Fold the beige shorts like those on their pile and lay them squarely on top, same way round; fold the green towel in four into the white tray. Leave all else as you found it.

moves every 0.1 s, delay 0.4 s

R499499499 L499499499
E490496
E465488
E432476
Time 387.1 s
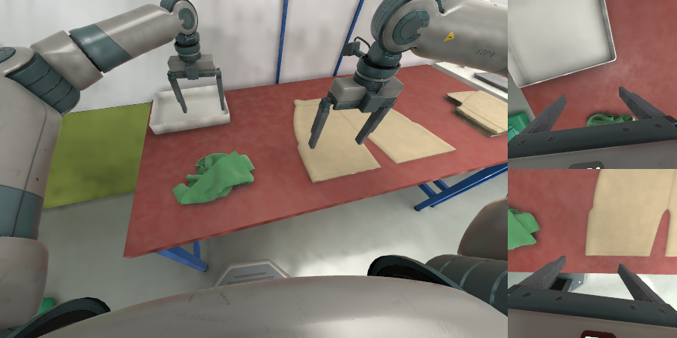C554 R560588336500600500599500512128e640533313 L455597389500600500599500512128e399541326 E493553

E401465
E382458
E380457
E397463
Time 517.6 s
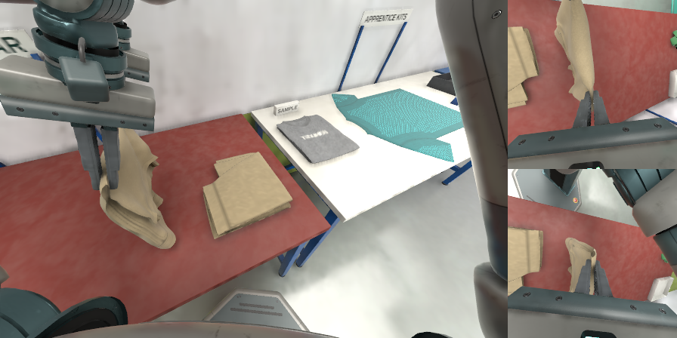C547 R439560294463591483417459462008e548485310 L417560341463592484417460462007e376496299 E505547

hold
hold
hold
hold
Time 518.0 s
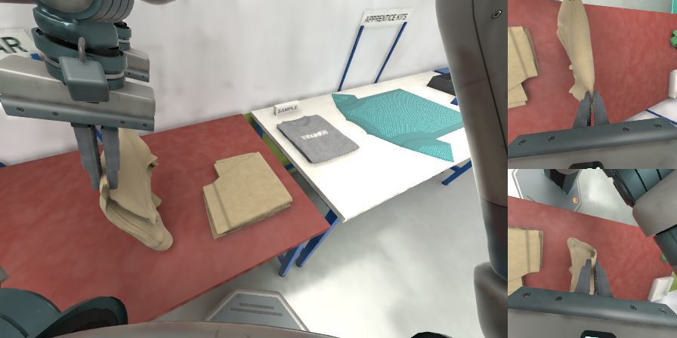C547 R439560294463591483417459462008e548485310 L417560341463592484417460462007e376496299 E505547

hold
hold
R501504499501501498500 L502503499500500499500
R502510499502501496500 L502508499501500497500
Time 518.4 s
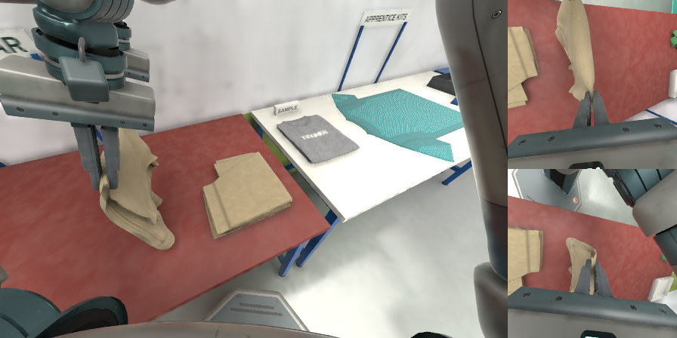C547 R439560294463591483417459462008e548485310 L417560341463592484417460462007e376496299 E505547

R502514500503501494500 L503513499502500495500
R504515501503500493500 L504515500503500493500
R506515501503500493500 L506515501503500493500
R508513502503500493500 L508513502503500492500
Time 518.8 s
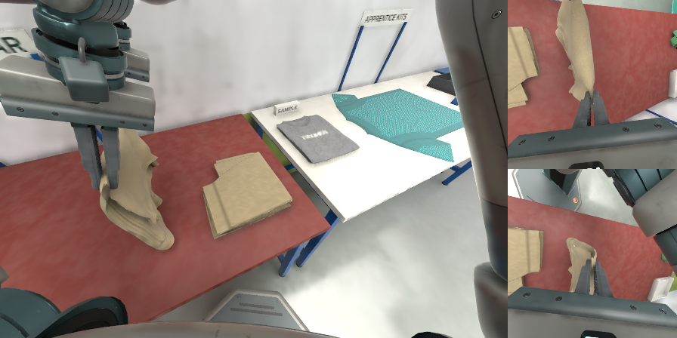C547 R438561294464592484416460462008e546485310 L417561341464592484416460462007e375497299 E505547

R511510503504500493500 L511510503504500493500e493507497
R514507504504500493500 L514507504504500493500
R519505506504500493500 L519504506504500493500
R523503508503500493500 L523503508503500493500
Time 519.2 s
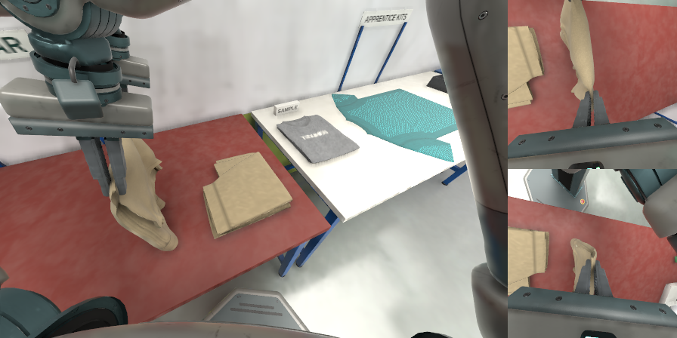C547 R440567295472595487413469461008e542484308 L419567342471595487414468461007e371501298 E505547

R526503510503500493500 L526503510503500493500
R528504511503500494500 L528504511502500494500
R528505511503500494500 L527505511502500495500e510499511
R527506510502500495500 L527506510502500495500e511499512
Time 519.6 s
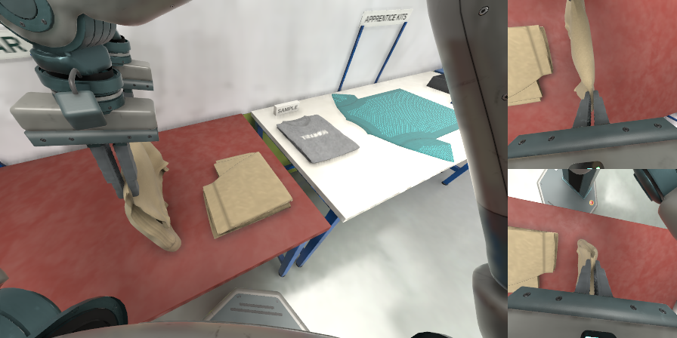C547 R445569297480598491411478460008e541482307 L424569344480598491411478460007e371502298 E505547

R526507509502500496500 L526507510503500496500e510500512
R525508510502500496500 L525508510502500496500e511502513
R525509510 L525509510502500497500e513502514
R525510510 L525510510e515502516
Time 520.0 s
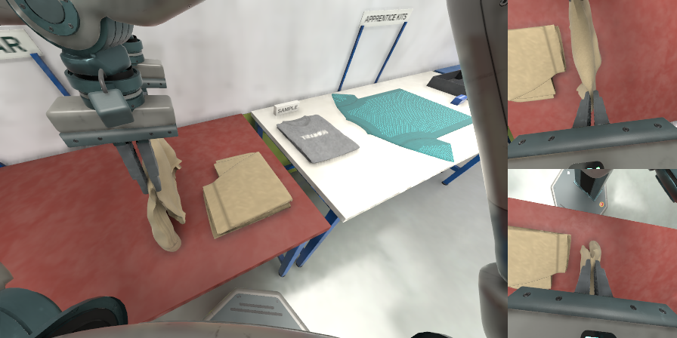C547 R454571301487599494410486459008e545481306 L433571348487599493410485459007e374502302 E505547

R525510509 L525510509e517501517
R525511509 L525511509e519501518
R524511508 L524511508500500500500e520501518
R523511509500501501500 L523511509e521502518
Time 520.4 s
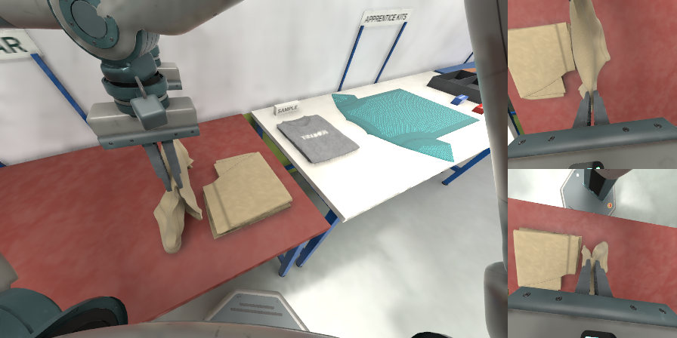C547 R462574305491600496409490459008e550481308 L441575352491599495410490459007e379502307 E505547

R522510508499500501500 L522510508500500501500e522501517
R522509509499500502500 L522509508500500502500e523501517
R522508508 L522508508499500502500e524501517
R521507508499501502500 L521507508499501502500
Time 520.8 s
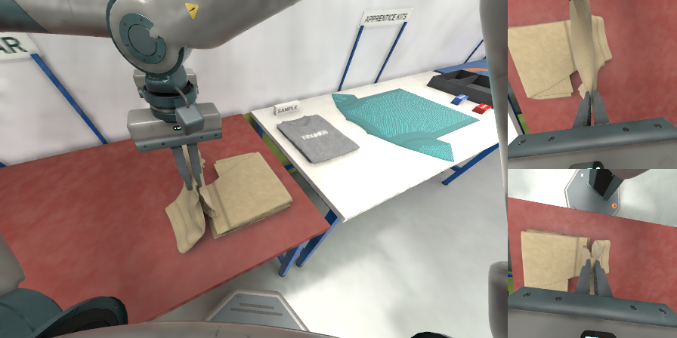C547 R470579309491600496409490459008e557483310 L449579355491599496410490459007e386502313 E505547

R520506507499500502500 L519506507499500502500
R519505506499500502500 L518505506499500502500
R518504506499500502500 L517504506500500502500
R516504505499500502500 L517504506500500502500
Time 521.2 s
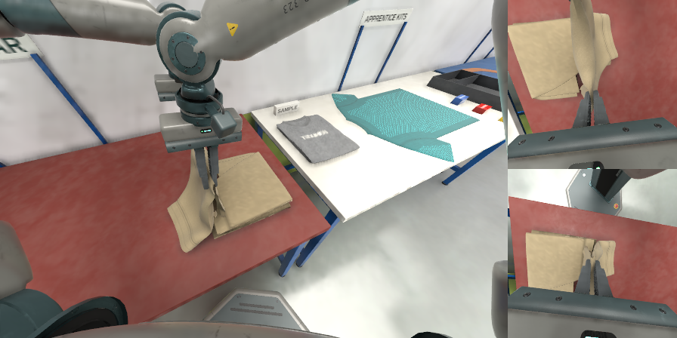C547 R478583312489599495410488459008e566486312 L457583359488599494410487459007e394502319 E505547

R514503505500500502500 L515503505500500502500
R512502504500500502500e515504501 L513502504
R508501502 L508501502500500501500
hold
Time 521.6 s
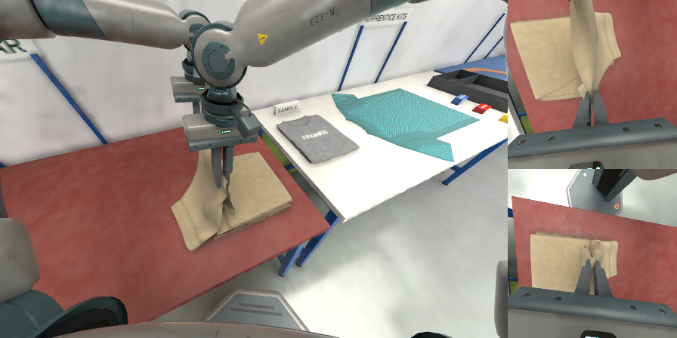C547 R484585315486599493410485459008e573489314 L463585361486599493410484459007e401503323 E505547

R502499499
hold
hold
R501499499
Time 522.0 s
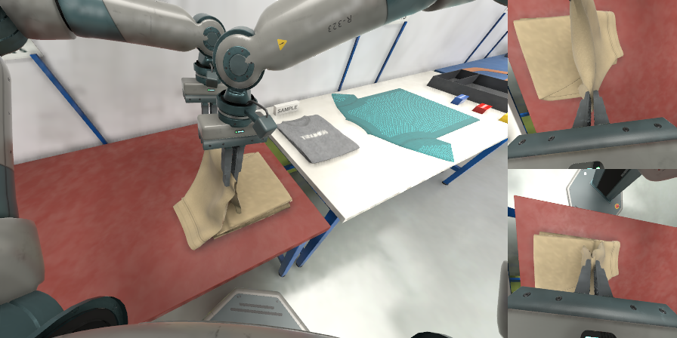C547 R487586316484599493410483459008e577489314 L466586363484598493410482459007e405503325 E505547

hold
L501498499
hold
hold
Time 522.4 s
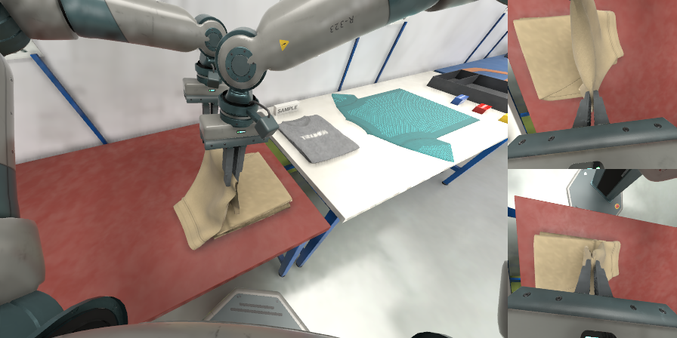C547 R488586317485599493410483459008e577489314 L466587363484598493410482459007e405503325 E505547

hold
hold
hold
hold
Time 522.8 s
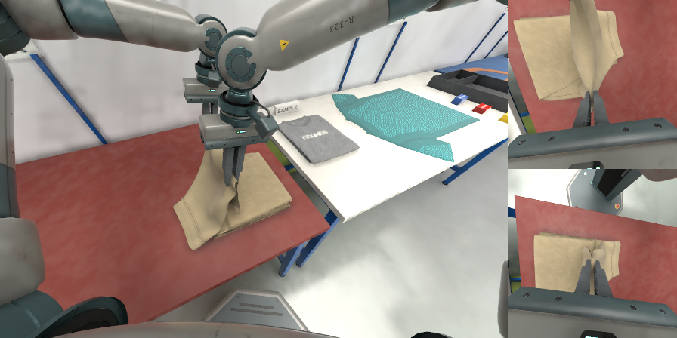C547 R488586317484599493410483459008e577489314 L466586363484598493410482459007e405503325 E505547

hold
hold
hold
hold
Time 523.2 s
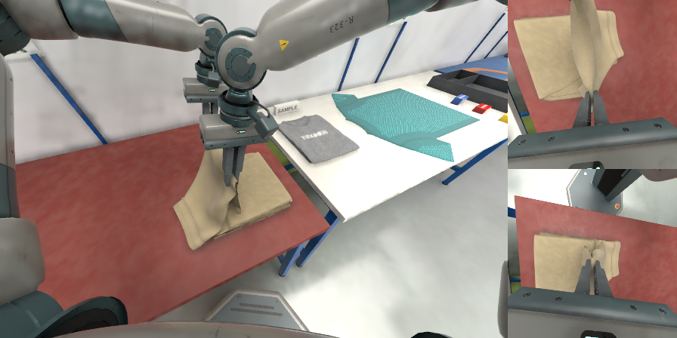C547 R488586317484599493410483459008e577489314 L466586363484598493410482459007e405503325 E505547

hold
R503502500500500501500 L504501500
R506505502 L507503502500501500500
R510507504 L510505503499501501500
R512507504499500502500 L512506504e517503508
R513507505 L513507505
R515506505 L515506506500500501500
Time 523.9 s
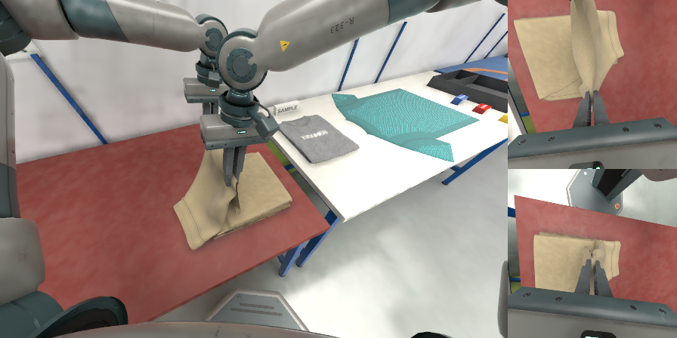C547 R488587317484598493410482459008e578490314 L467587364484598493410482459007e406504326 E505547

R517506506500501501500 L517505506500500502500
R518506507500501502500 L518505507500500502500
R520506507499500502500 L520506507500500502500
R521506508499500502500 L521507508500500502500
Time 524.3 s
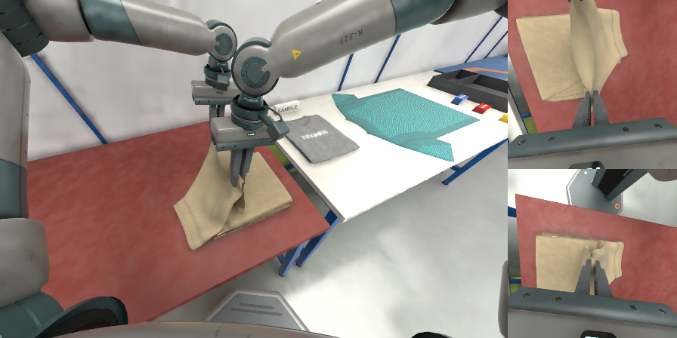C547 R492590319482598492411480459008e583493315 L471590365483598492410481460007e411504328 E505547

R521508508499500502500 L521507508499500502500
R521509508499500503500 L520509508499500503500e532508510
R520511508499500503500 L520511507499500504500
R520512508498500504500 L520512508499500504500
